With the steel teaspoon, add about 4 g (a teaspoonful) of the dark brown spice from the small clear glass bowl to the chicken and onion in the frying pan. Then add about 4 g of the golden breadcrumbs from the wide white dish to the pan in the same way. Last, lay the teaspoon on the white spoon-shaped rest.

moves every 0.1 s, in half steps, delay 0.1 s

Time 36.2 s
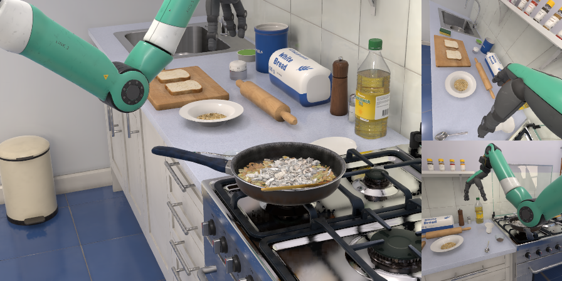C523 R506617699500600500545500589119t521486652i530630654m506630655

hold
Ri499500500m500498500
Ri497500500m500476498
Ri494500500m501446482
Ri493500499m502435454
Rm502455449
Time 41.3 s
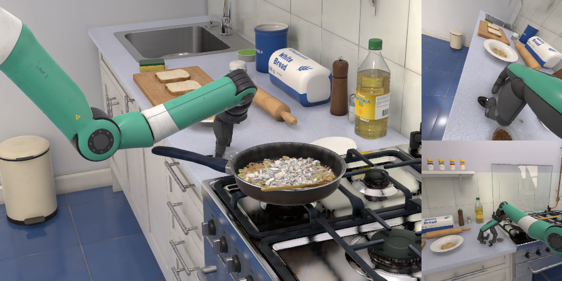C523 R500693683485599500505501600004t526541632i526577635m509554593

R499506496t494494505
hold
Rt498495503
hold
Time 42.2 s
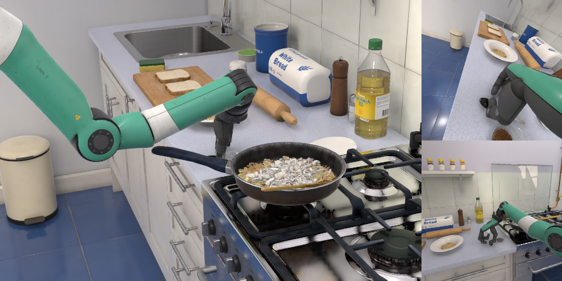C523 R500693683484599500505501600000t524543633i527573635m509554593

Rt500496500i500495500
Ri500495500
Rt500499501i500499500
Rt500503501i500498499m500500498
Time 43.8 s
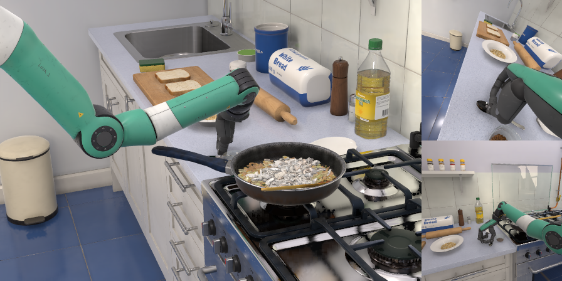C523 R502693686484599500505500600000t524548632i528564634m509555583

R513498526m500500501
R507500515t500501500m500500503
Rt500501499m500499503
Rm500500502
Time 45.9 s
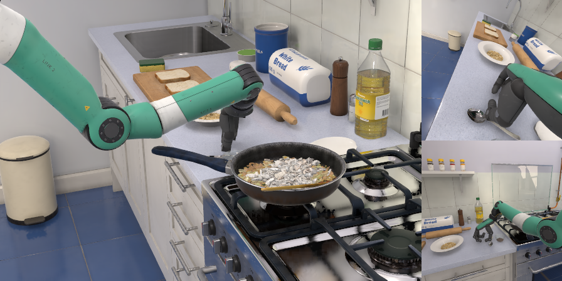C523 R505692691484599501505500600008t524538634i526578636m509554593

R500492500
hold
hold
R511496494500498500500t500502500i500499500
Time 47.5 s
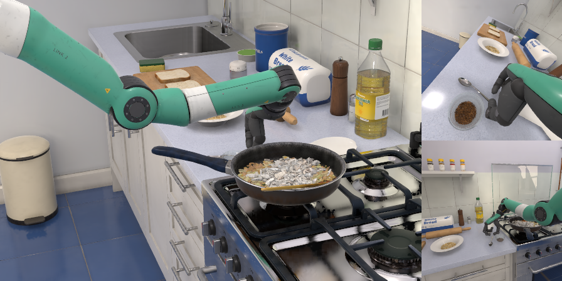C523 R522690676484599499491500600006t524540634i526577636m509554593

R500524502
R500524502
R500520500
R500516500
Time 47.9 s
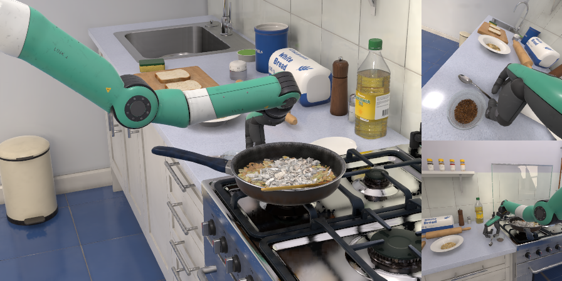C523 R522695677484599499491500600006t524540634i526577636m509554593

R500510500
R500506500
hold
Rt500499500
hold
Rt499501500i500497500
Rt500504500i501495500
hold
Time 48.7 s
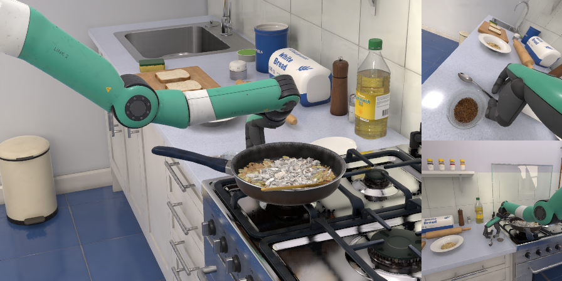C523 R522696677484599499491500600004t524540633i527575635m509554593

Rt500503501i501495501
Rt499503501i500496501
Ri500496500
Rt500503500i500495500
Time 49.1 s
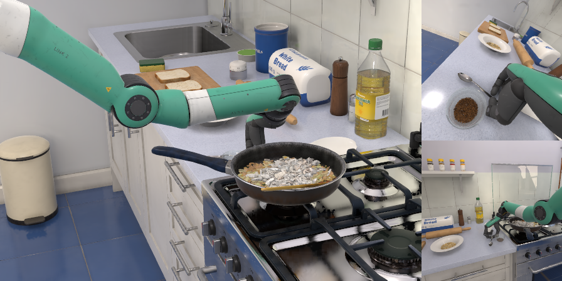C523 R522696677484599499491500600000t524544633i528570636m509554593

Rt500503500i500499500
Rt500500499i500499499
Rt501502498i501497498m500500498
Rm500500496
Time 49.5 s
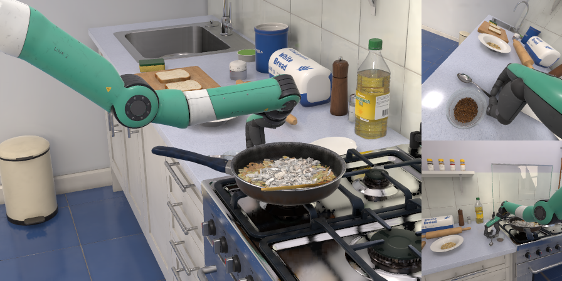C523 R522696677484599499491500600000t524545633i527568635m509554593

hold
Rm500500496
hold
hold
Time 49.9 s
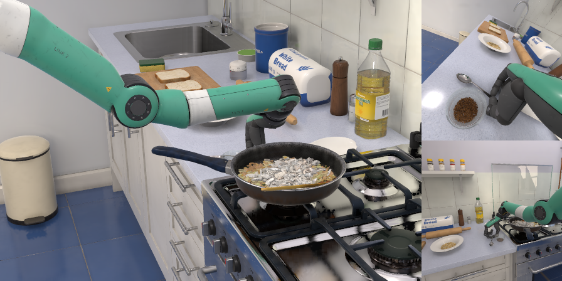C523 R522696677484599499491500600000t524545632i528568635m509555587

R498500498
R498496500
R498490502
R501482504500502500500
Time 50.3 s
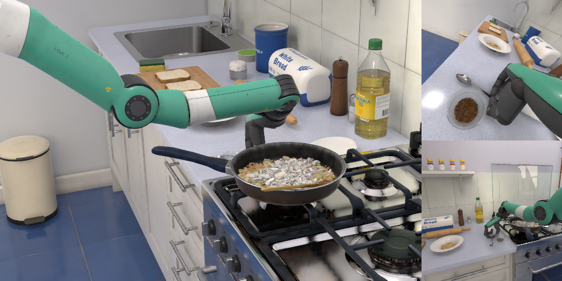C523 R522695677484599499491500600000t525545632i528568635m509554587

R501474506500504502500t500504499m500500498
R502468508499508504500i500497498
R504464509499510504500i500496498m500500498
R504464509499510506500t500504499m500500498
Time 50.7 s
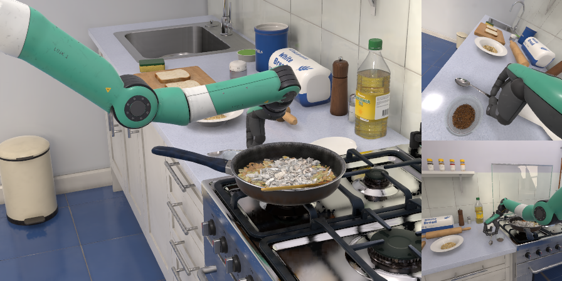C523 R522689678482598499495500600000t524545633i527568635m509555585

R504468507501508506500t500505498i501494497m500500497
R501476506501506504500
R501486504t500506497i501493496m500501498
R500496502
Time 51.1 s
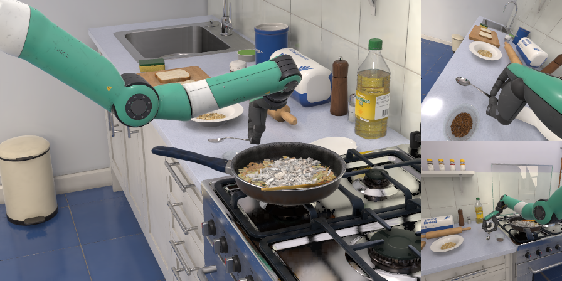C523 R523683680479598500501500600000t524545633i527568636m509555582

Rt501507497m500501498
hold
hold
R503492493499502494500
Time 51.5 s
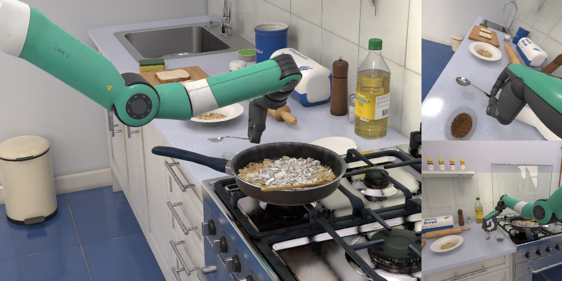C523 R523683680479598500501500600000t524546633i527568636m509556580

R507484484497504486500
R511476473496504478500
R514468467492506471500
R513464463492506469500
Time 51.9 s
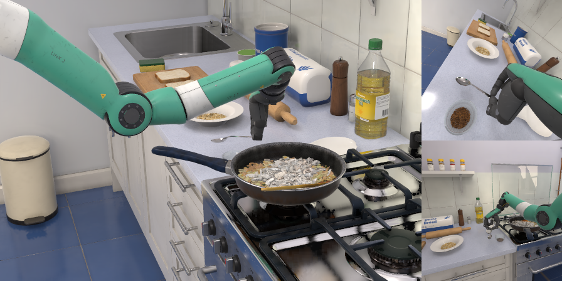C523 R525679675492600498504502600000t524546633i527568636m509556580

R512466461490506469500
R514466458486508472500
R514466458483508475500
R515468456479508478500
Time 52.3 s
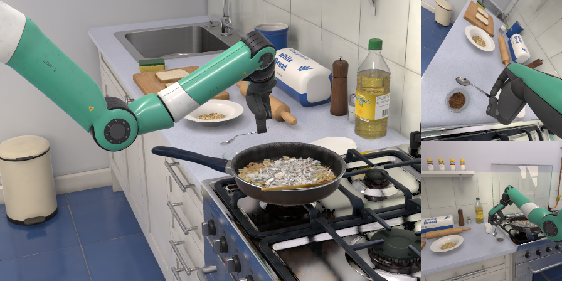C523 R530670665517598487512511599000t524546633i527568636m509556580

R515472456476508481500
R517472456472508483500
R517476456471506486500
R514482467476506491500
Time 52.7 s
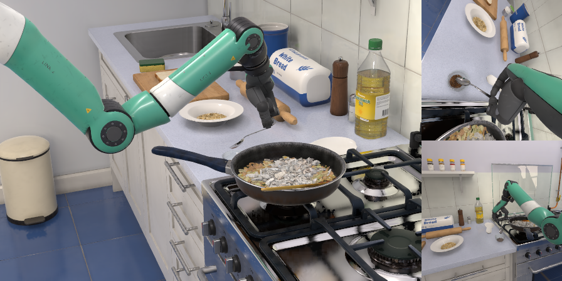C523 R534664653528590468520528594000t524546633i527568636m509556580

R510488478482504493500
R506492489489502496500
hold
hold
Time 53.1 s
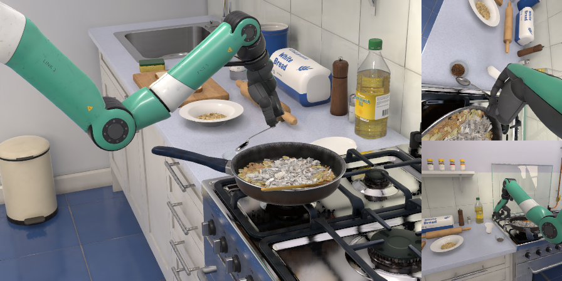C523 R535662650530586459523535591000t524546633i527568636m509556580

hold
R496506511493504497500
R490512520488510492500
R485524528482514490500
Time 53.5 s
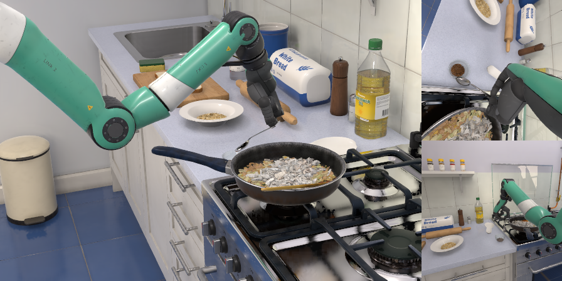C523 R535663651531584456526537589000t524546633i527568636m509556580

R485534528478518490500
R490540520480516492500
R493540507485512495500
R498536500490508502500t500506498i502492496m500500499
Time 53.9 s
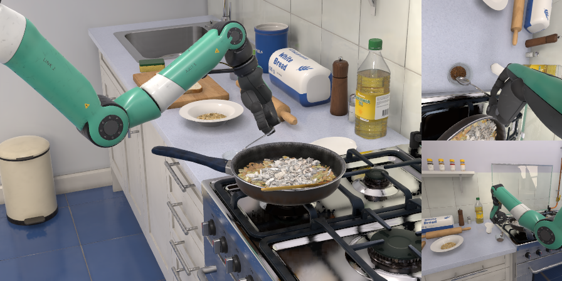C523 R532671655529574439540549578000t524546633i527568636m509556580

R500530498495504505500
R502526500499502506500
R504524501502500510500
R506518507503498514500
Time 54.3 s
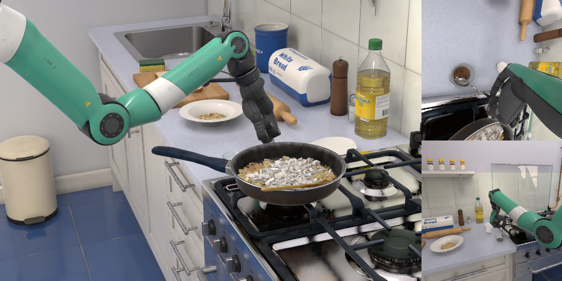C523 R532677655524573436539552576000t524546633i528567636m509556579

R505512513503500514500
R501508516502500512500t500505497i500494496
R499506515502500508500t500503498i500496497m500499502
R498502513501500504500m500499504
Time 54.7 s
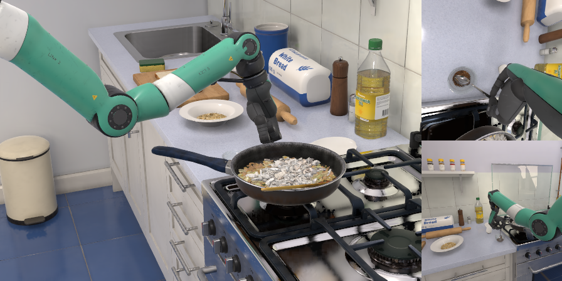C523 R532679658517576438534555576000t524545634i528567636m509556579

R502498512
R502496512502498498500m500500503
R502496510505496497500
R500494508507496496500
